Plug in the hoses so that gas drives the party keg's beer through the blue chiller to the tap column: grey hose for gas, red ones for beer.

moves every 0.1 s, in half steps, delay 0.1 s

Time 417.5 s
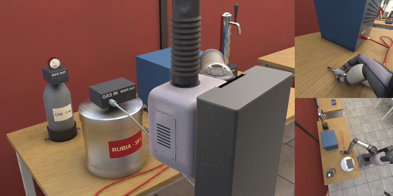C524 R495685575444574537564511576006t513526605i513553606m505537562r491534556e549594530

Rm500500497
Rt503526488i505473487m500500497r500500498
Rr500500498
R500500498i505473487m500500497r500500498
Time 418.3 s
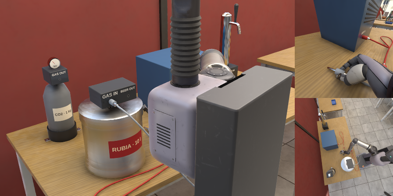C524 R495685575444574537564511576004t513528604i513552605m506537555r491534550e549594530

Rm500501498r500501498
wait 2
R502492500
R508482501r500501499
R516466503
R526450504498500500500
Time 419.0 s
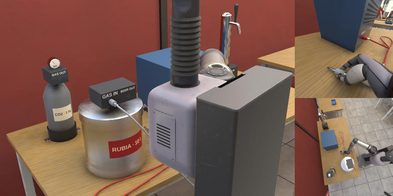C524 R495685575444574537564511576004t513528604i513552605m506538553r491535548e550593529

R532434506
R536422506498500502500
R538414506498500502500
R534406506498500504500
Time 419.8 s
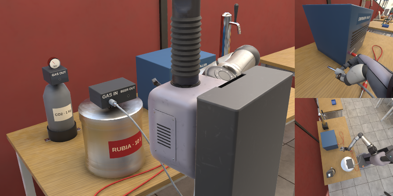C524 R506657578442574535565515575004t513528604i513552605m506538553r491536547e578589518

R504370506496506504500
R500368506496506504500
R492370507496508504500
R481374509494508506500
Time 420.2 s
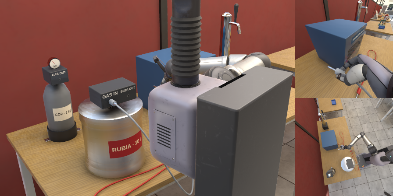C524 R507638579442573535567518572004t513528604i513552605m506538553r491536547e584594514

R463378510492510507500
R449384511491510509500
R435388510491510509500e440416530
R425398507489510511500
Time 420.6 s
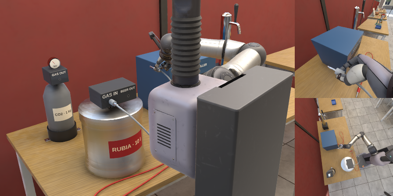C524 R502613581441572535570525567004t513528604i513552605m506538553r491536547e579584517

R416416499489510511500
R407436488491508511500
R398462471493508510500
R390482459493508510500
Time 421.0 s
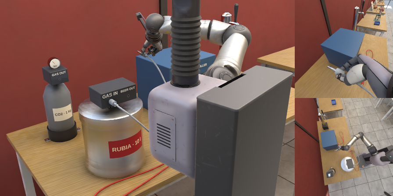C524 R488598582438570535572534561004t513528604i513552605m506538553r491536547e566570522

R383498450494508508500
R381506446494506508500
R379510444494506508500
R381512444495506508500
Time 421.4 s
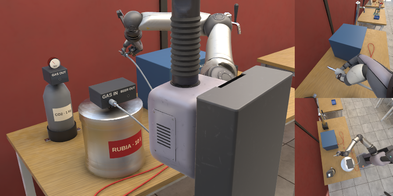C524 R468596574436569535573539556004t513528604i513552605m506538553r491536547e550561523

R383518442495506508500
R388526439495504508500
R394536435496504506500
R398546433496502504500
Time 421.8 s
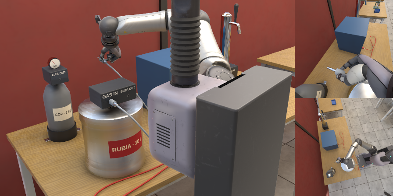C524 R448599565434567535573545552004t512529604i513552605m506538553r491536547e532558522

R402552430496502504500t506525488e407520484
R404554430496500504500
R414550434496500504500
R423542443496500504500
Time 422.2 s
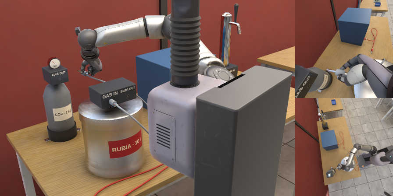C524 R432607554434566534573547550004t510529604i513552605m506538553r491536547e515560519

R445532456
R462520469498502502500t505526488
R481510483
hold
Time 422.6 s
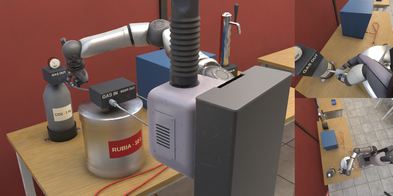C524 R419615545433566533572550548004t510529604i513552605m506538553r491536547e504564516

hold
hold
hold
hold
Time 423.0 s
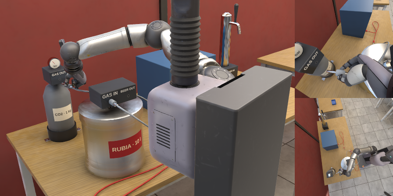C524 R418616544433566533572550548003t508529603i513552605m506538553r491536547e503564515

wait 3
R496496502500504500500
R491496509500510500500
R483496521500520498500
R476496531500526498500
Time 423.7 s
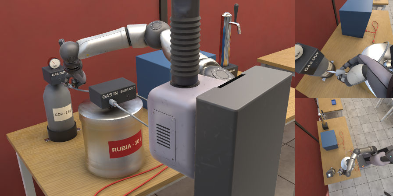C524 R417615545433566535573550546003t508529603i513552605m506538553r491536547e502565515

R476496529500526498500
R481498521500520500500
R491498509500512500500
hold
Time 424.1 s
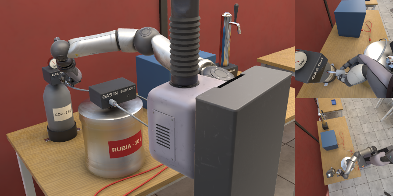C524 R414615551440567543580549535003t508529603i514552605m506538553r491536547e494569510

hold
R500498498
hold
hold
R500500504
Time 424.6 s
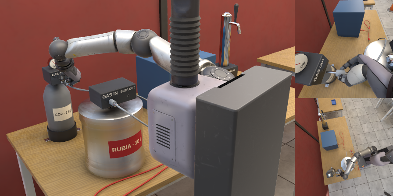C524 R413615551441567545580549533003t507529603i514552605m506538553r491536547e492569509

R497500510
R495500514
R493500512
R493498510
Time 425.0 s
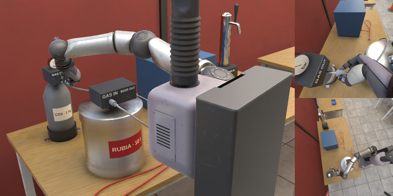C524 R413615553441567545580549533003t507529603i514552605m506538553r491536547e491570509

R493498510
hold
R498498502
hold
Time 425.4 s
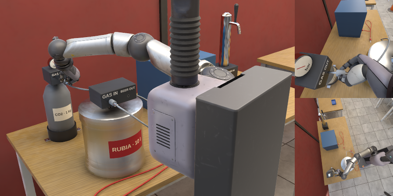C524 R412615555441567545580549533003t507529603i514552605m506538553r491536547e490572507

hold
R496496498
R490494497
R488494499
R488494501
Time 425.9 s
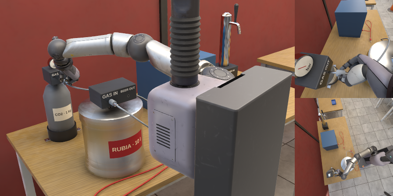C524 R411615556441567545581549533003t507529603i514552605m506538553r491536547e489573507

R488494505
R486494507
R484496507
R483500509
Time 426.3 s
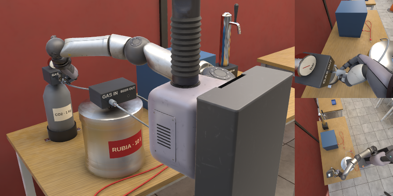C524 R410614556441567545581549533003t507530603i513552605m506538553r491536547e486575504

R485498511
R489498513
R489498509
R494498506
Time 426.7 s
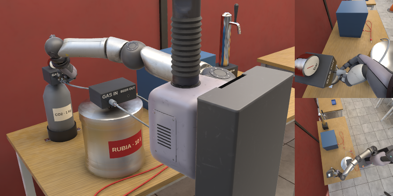C524 R409614558441567545581549532003t507530603i513553606m506538553r491536547e483577501

hold
hold
R496500500t509524489
R500502498t508517494i504478491m500500502r500500502
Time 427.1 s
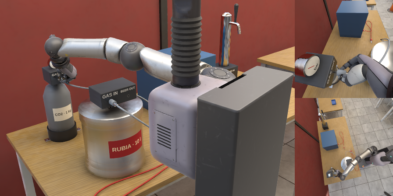C524 R409614558441567545581549533003t507530603i513553606m506538553r491536547e483577501

R500502498t506503499i501492497m500499505r500498505
R500502496500498502500t505493501i500503499m500498507r500497506
R505502492498486500500t505492501i500504500m500499507r500498506
R513504485496474500500t505492501i500504500r500500505
